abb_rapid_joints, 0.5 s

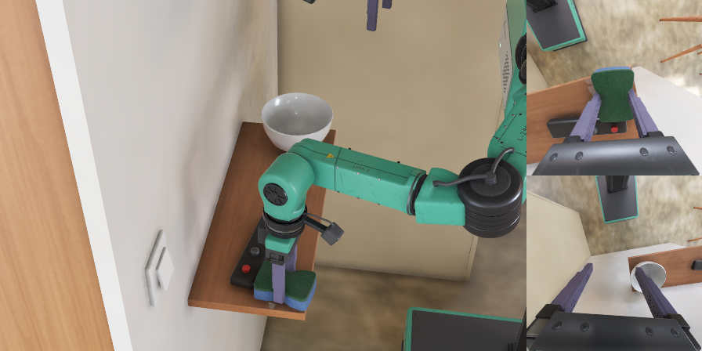R joints 116 46 -93 104 -69 101 -105, 361 -104 1204, 0 0 -100, 27 96 0, 80. L joints 51 68 -58 91 76 -86 10, 471 406 970, 0 1 -100, 18 98 1, 47. Torso joints 864. Camera 332 1321 2027, 14 -74 -66, -99 -17 -2
T_ROB_R: MoveAbsJ [116.2,46.5,-93.1,104.3,-68.6,100.8,-105.3], vmax, fine, tool0;
T_ROB_R: g_MoveTo 80.0;
T_ROB_L: MoveAbsJ [51.4,67.5,-57.7,91.1,75.5,-86.1,9.9], vmax, fine, tool0;
T_ROB_L: g_MoveTo 47.4;
Set_torso [864.1];

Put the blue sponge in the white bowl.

T_ROB_R: MoveAbsJ [116.3,46.4,-93.1,104.1,-68.6,100.9,-105.3], vmax, fine, tool0;
T_ROB_L: MoveAbsJ [50.7,67.9,-58.9,99.4,75.1,-86.2,17.9], vmax, fine, tool0;
T_ROB_L: g_MoveTo 45.9;
